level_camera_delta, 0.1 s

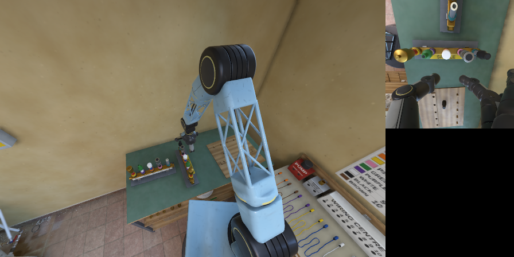R -27 820 575, -2 100 5, -32 -6 95, 44, tips 0 -35 176, 30 124 157, 0 32 178, -30 124 157. Base. Head 3 47. Camera 1103, 0 73 68, 100 0 0

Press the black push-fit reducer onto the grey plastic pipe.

R549523515500500500499t500500500i500500500m500500500r500500500 B500500500
